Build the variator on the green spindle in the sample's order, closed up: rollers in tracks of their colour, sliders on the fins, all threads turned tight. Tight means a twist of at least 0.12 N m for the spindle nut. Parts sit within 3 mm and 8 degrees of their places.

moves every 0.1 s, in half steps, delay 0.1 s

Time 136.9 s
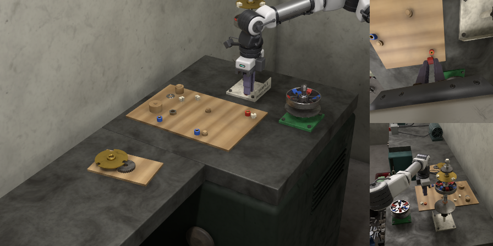C532 R542724656499600500553500585013e626658690

R603466470499538498500e579488516
R603468470499536498500e578494514
R604470468499536498500e575506514
R601474471499538498500e576498506
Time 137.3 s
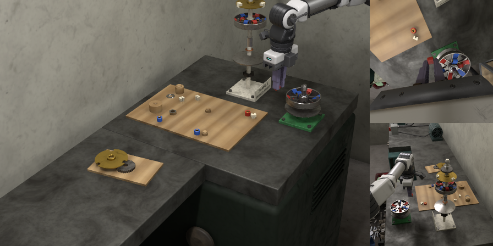C532 R564717649499600501574500567013e643657694

R589494473499534498500
R573518478499526498500
R543532486499516498500
R516534495
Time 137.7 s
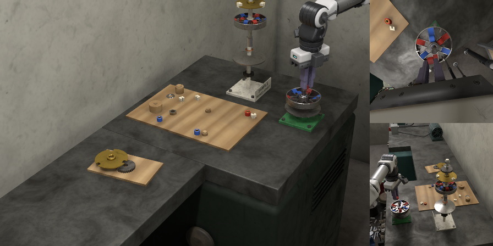C532 R584716644499600501588500547013e658656695

R502522499
hold
hold
R498500501
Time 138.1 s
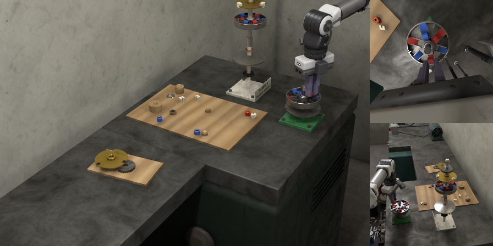C532 R586721643500600500589500545013e659657695

hold
R498504501
R499508503
R498510504
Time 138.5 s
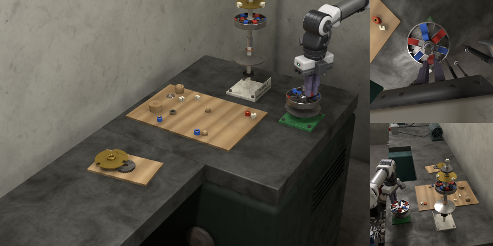C532 R585721643500600500589500545013e659657695

R498512504
R498510504
R499510503501498502500
R500510500
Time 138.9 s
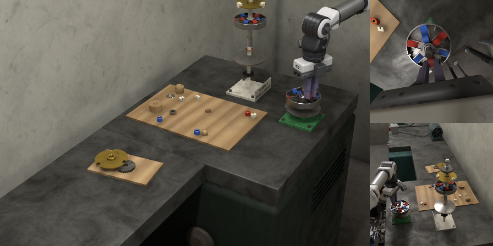C532 R585723644500600500589500545013e659658696

R500508500500500500500
R500506500
R500506500
R500506500
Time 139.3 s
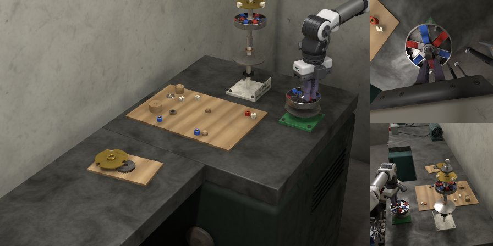C532 R585725644500600500589500545013e659659696

R501506502
R500500500
hold
hold
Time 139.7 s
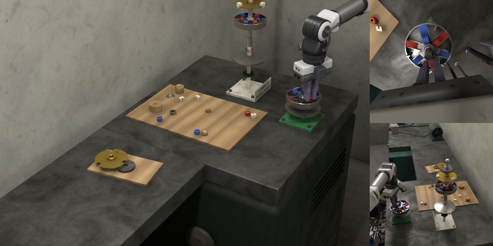C532 R585725644500600500589500545013e659659696

hold
hold
hold
hold
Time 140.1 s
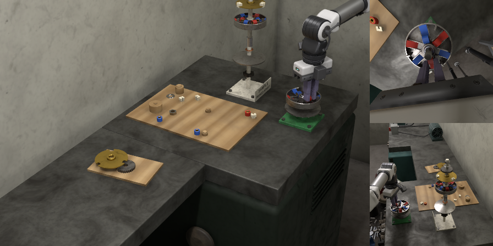C532 R585725644500600500589500545013e659659696

hold
hold
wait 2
R501500502
R501498502
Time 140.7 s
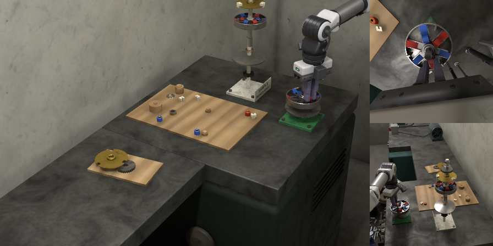C532 R585725644500600500589500545013e659659696

hold
R501498502
R501500502499500498500
R500504500
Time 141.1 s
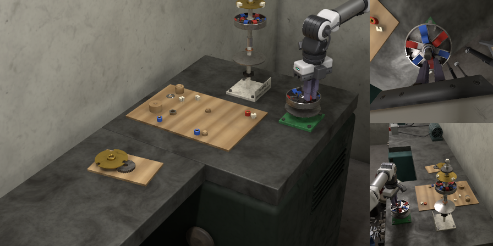C532 R585725644500600500589500545013e659659696

R500506500
R500506500
R500506500
R500508500
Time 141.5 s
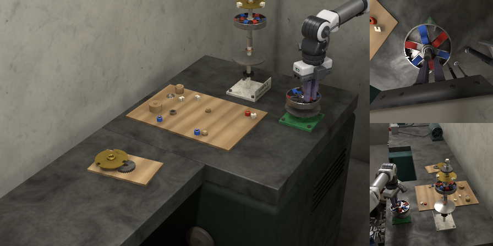C532 R585726644500600500589500545013e659659696

R500508500
R500506500
R500506500
R500508500
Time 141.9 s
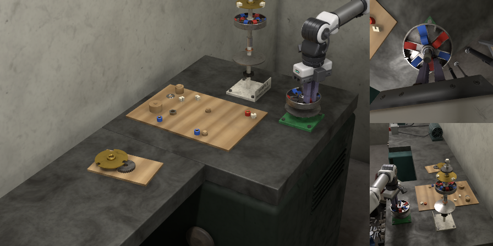C532 R585727644501600500589500545013e659660696

R498500501
hold
R500500500
hold
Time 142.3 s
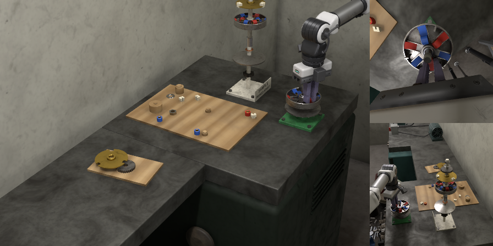C532 R585727644500600500589500545013e659660696

hold
hold
hold
hold
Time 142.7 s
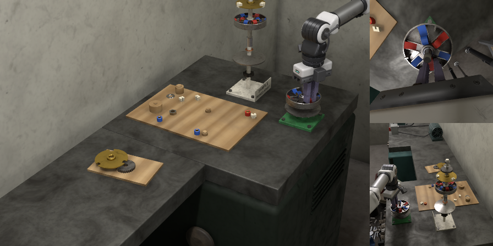C532 R585727644500600500589500545013e659660696

hold
hold
R500500500500500500507
hold
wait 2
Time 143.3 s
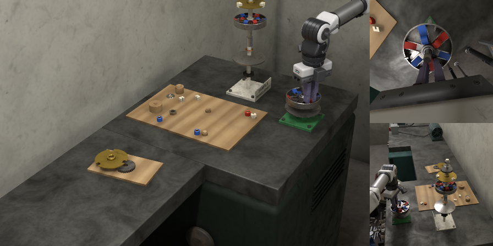C532 R585727644500600500589500545013e659660696

hold
R500484500
R500460500
R487440501501500502500
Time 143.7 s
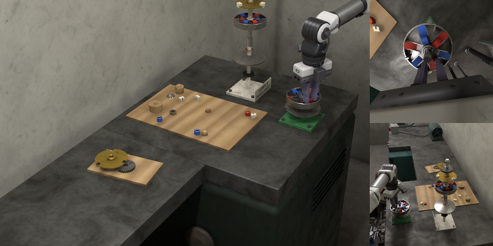C532 R585726644500600500589500545020e659659696

R469428502505500504511e479476492
R442448504510498506500e446486495
R414484507514498508500e416498496
R397510507517500509500e398520497
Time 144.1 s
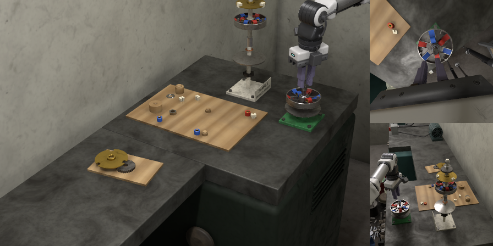C532 R580714645498600502589501545021e654655694

R393520507518500510500e403520492
R395524506518498510500e408508482
R396526508518498510500e416498475
R396526508519498512500e418500472
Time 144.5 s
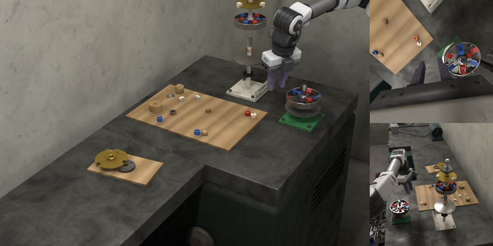C532 R559716646492599515589500546031e633657692

R396526508519500512500
R396528508518500510500
R396528508518498510500
R396526508518498510500
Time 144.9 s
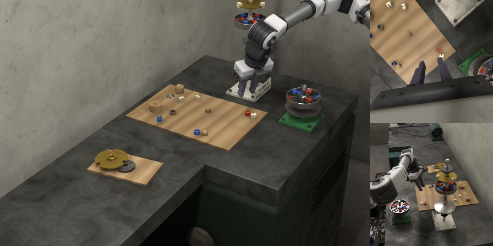C532 R534722648484594529588500547031e615658685

R397526507518498510500
R396528505519498512500
R395528506519498512500
R396526508518500510500
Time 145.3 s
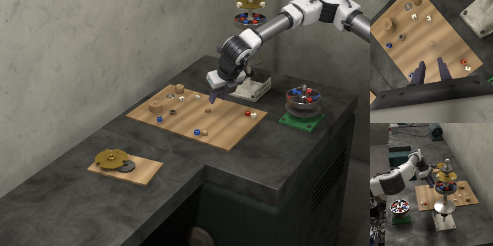C532 R514727650479589539588500548031e599662675

R396526508518500510500
R397526507518498510500
R397528507518498510500
R405526508516498511500
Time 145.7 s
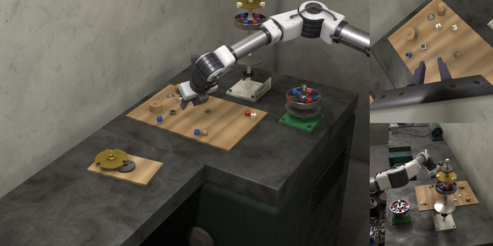C532 R489733652472581552588500548031e584669662

R415524506515498510500
R436516505513498506500
R455512503508498505500
R476506503505500504500
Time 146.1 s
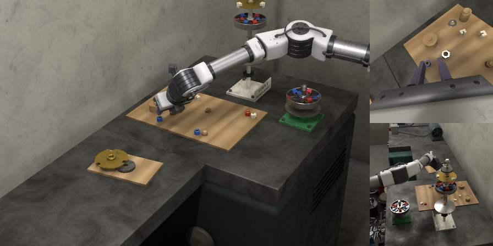C532 R471738653467573560587499549031e574677647

hold
hold
hold
hold
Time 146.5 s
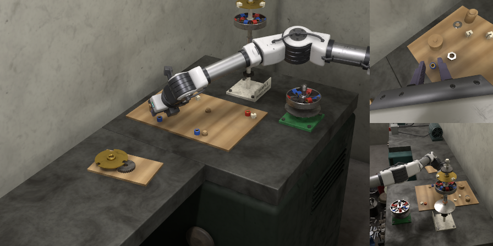C532 R468738653466571561587500549031e572679644

R500504500
R500508500
R499512498
R501512497500498500500
